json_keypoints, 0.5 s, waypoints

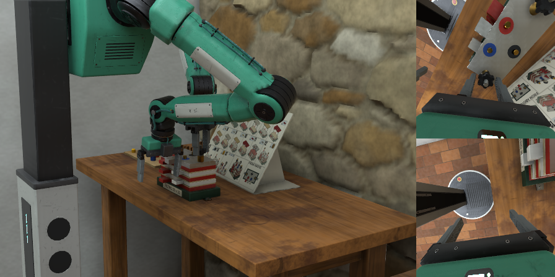R 198 -66 946, -1 19 -98, 100 0 -1, 110. L 399 21 980, 0 0 -100, 91 42 0, 46. Base. Camera -638 -1700 1457, 51 83 -21, 85 -53 0
{"right": {"points": [199.6, -88.7, 1064.0, 133.3, -66.6, 946.9, 263.0, -66.0, 945.4]}, "left": {"points": [398.8, 20.6, 1100.0, 428.7, 34.8, 980.1, 369.2, 7.4, 979.9]}, "base": [0.0, 0.0, 0.000]}

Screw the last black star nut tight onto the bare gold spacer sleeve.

{"right": {"points": [199.8, -88.3, 1064.0, 133.4, -66.4, 946.8, 263.4, -65.8, 945.4]}, "left": {"points": [398.3, 21.3, 1100.0, 401.0, 54.6, 980.2, 395.9, -10.7, 979.8]}, "base": [0.0, 0.2, 0.000]}
